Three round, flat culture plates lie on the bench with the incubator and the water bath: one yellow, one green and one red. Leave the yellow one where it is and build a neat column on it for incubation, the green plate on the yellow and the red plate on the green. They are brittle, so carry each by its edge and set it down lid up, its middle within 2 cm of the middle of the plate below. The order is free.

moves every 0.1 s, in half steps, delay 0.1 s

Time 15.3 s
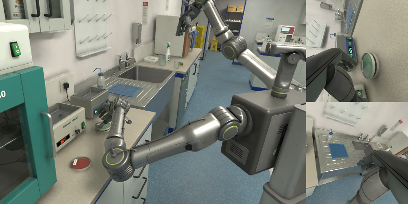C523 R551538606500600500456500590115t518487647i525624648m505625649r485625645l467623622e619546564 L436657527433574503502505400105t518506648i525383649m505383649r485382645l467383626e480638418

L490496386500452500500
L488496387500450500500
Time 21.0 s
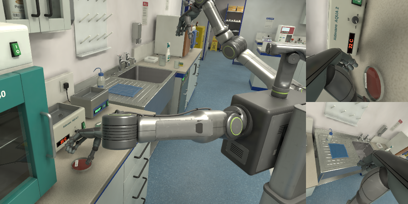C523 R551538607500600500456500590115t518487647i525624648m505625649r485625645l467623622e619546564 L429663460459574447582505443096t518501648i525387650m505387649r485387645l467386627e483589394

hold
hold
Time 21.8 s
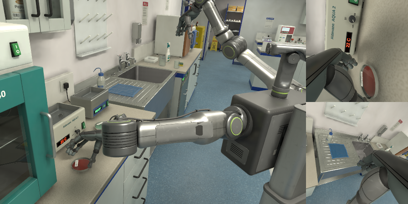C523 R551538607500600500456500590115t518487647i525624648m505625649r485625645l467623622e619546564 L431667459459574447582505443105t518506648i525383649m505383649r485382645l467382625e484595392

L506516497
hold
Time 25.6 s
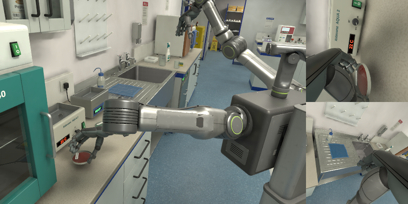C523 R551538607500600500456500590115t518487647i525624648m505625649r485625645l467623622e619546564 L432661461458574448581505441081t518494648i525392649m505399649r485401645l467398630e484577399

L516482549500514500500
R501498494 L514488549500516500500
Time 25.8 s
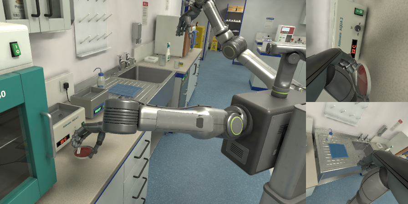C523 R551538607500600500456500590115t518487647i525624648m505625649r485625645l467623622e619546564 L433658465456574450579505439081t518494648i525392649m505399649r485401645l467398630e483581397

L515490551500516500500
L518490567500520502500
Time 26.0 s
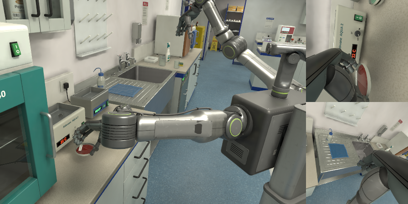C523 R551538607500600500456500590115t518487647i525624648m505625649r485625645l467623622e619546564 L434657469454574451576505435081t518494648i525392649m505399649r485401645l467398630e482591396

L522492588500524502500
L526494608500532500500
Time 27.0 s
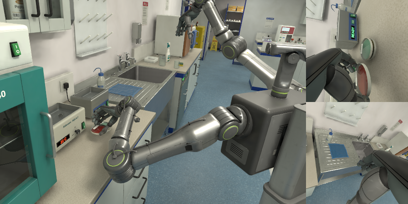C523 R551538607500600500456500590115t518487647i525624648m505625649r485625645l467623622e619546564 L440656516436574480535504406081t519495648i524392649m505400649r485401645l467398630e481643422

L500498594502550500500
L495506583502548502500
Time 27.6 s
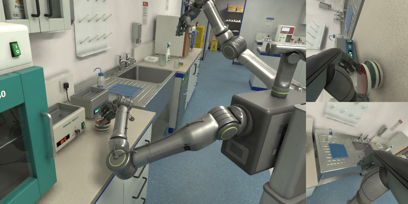C523 R551538607500600500456500590115t518487647i525624648m505625649r485625645l467623622e619546564 L439658538433574505497504400081t518494649i524392649m505399649r485401645l467398630e481649432

L500520502t501499500i500501500m500501500
L502512498t501500500i500499500m500499500r500499500
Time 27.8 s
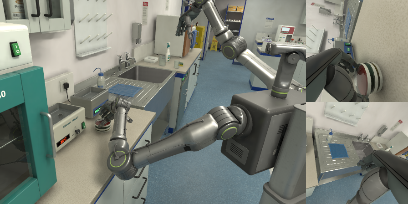C523 R551538607500600500456500590115t518487647i525624648m505625649r485625645l467623622e619546564 L438661540433574508493505400081t517494648i524392649m505399649r485401645l467398630e482650432

Lt501501500l500499500
Li500499500m500498500r500498500l500498500
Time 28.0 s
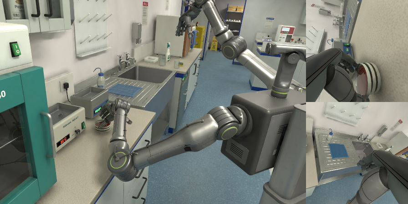C523 R551538607500600500456500590115t518487647i525624648m505625649r485625645l467623622e619546564 L438663540434574509492505400083t518496648i524391649m505399649r485401645l467398630e483651432

Lt500501500i500499500m500498500r500498500l500498500
Lt500504500i500496500m500495500r500495500l500496500
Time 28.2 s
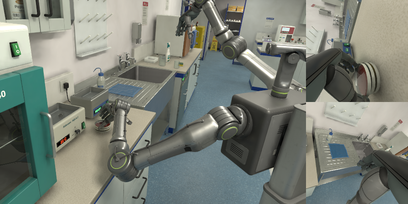C523 R551538607500600500456500590115t518487647i525624648m505625649r485625645l467623622e619546564 L438663540434574509492505400084t518496648i524390649m505398649r485399645l467397629e483651432

Lt500508500i500493500m500489500r500489500l500492498
Lt500509500i500493500m500487500r500485500l500489497
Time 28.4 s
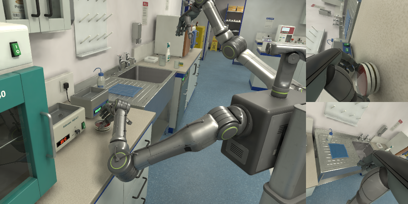C523 R551538607500600500456500590115t518487647i525624648m505625649r485625645l467623622e619546564 L438663540434574509492505400089t518499648i524387649m505395649r485396645l467394629e483651432

Li500497500m500490500r500488500l500490496
L504496500t500502500
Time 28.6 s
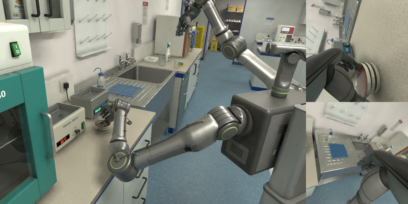C523 R551538607500600500456500590115t518487647i525624648m505625649r485625645l467623622e619546564 L438663540434574509492505400103t518505648i525382649m505386649r485386645l467387627e483651432

L502498502
hold
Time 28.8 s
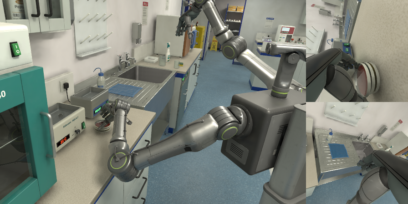C523 R551538607500600500456500590115t518487647i525624648m505625649r485625645l467623622e619546564 L438663540434574509492505400105t518506648i524383649m505383649r485383645l467383625e483651432

hold
hold
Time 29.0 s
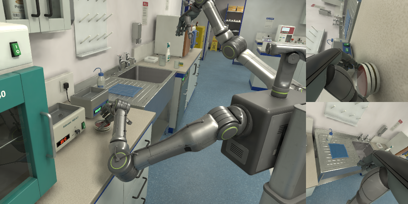C523 R551538607500600500456500590115t518487647i525624648m505625649r485625645l467623622e619546564 L438663541434574509492505400105t518506648i524383649m505383649r485382645l467383625e483652432

L506476497
L510450497
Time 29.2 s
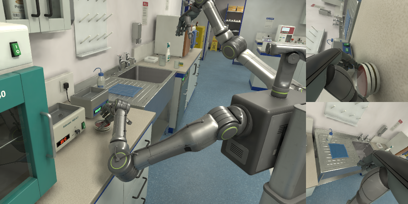C523 R551538607500600500456500590115t518487647i525624648m505625649r485625645l467623622e619546564 L438663541434574509492505400105t518506648i524383649m505383649r485382645l467383625e483652432

L523418492
L541400488
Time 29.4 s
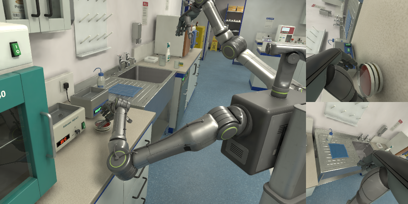C523 R551538607500600500456500590115t518487647i525624648m505625649r485625645l467623622e619546564 L439659540434574509492505400105t518506648i524383649m505383649r485382645l467383625e482650432

L562398478
L580410475
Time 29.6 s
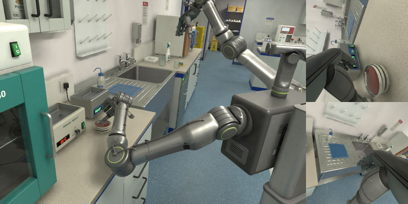C523 R551538607500600500456500590115t518487647i525624648m505625649r485625645l467623622e619546564 L442651540434574509492505400105t518506648i524383649m505383649r485382645l467383625e480645432

L588432470
L582452473
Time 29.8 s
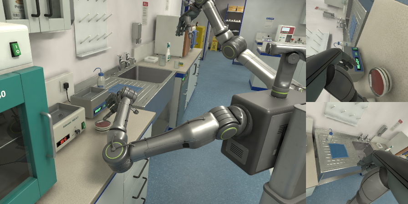C523 R551538607500600500456500590115t518487647i525624648m505625649r485625645l467623622e619546564 L448644538433574510492505400105t518506648i524383649m505383649r485382645l467383625e478639431

L558470481
L533484489
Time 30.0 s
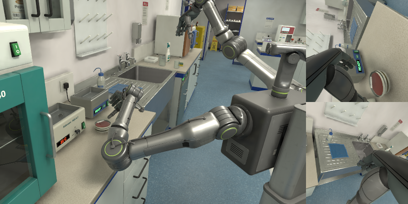C523 R551538607500600500456500590115t518487647i525624648m505625649r485625645l467623622e619546564 L455640535433574510492506400105t518506648i524383649m505383649r485382645l467383625e477636429

hold
hold
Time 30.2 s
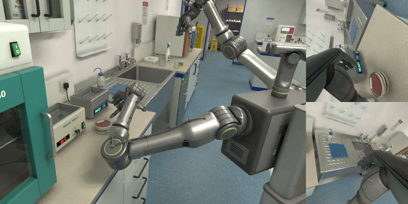C523 R551538607500600500456500590115t518487647i525624648m505625649r485625645l467623622e619546564 L457639535433574509492505400105t518506648i524383649m505383649r485382645l467383625e476635429

L504498498
hold
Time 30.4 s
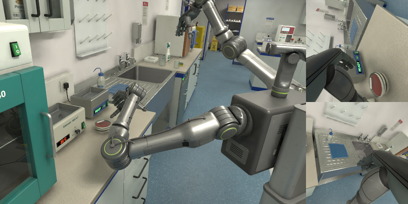C523 R551538607500600500456500590115t518487647i525624648m505625649r485625645l467623622e619546563 L457639535434574509492505400105t518506648i524383649m505383649r485382645l467383625e476635429

hold
hold
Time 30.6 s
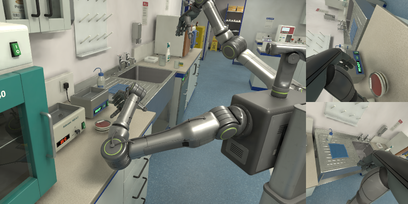C523 R551538607500600500456500590115t518487647i525624648m505625649r485625645l467623622e619546564 L457639535434574509492505400105t518506648i524383649m505383649r485382645l467383625e476635429

hold
hold
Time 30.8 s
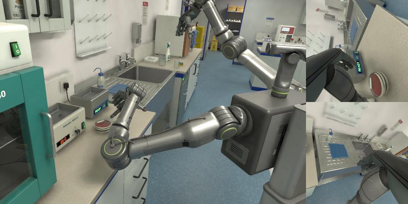C523 R551538607500600500456500590115t518487647i525624648m505625649r485625645l467623622e619546564 L457639535434574509492505400105t518506648i524383649m505383649r485382645l467383625e476635429

hold
hold
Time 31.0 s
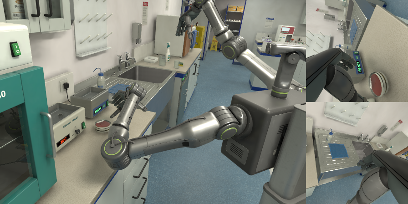C523 R551538607500600500456500590115t518487647i525624648m505625649r485625645l467623622e619546564 L457639535434574509492505400105t518506648i524383649m505383649r485382645l467383625e476635429

done
